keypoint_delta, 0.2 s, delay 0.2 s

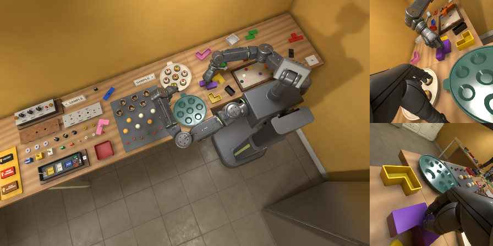R 107 1304 682, 0 100 0, -61 0 -79, 7, tips 13 30 105, 18 50 106, 3 49 105, -7 27 56, -16 28 53. L -135 1203 535, 0 100 0, -62 0 -78, 81, tips 13 10 103, 18 -89 104, 3 -90 105, -11 -90 102, -24 -88 86. Base. Camera 2175, -5 96 28, 100 5 0

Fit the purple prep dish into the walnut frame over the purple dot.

R502418501496501494505501506t499507498i500500500m500493497r500500500l501500500 L500500500 B500500500
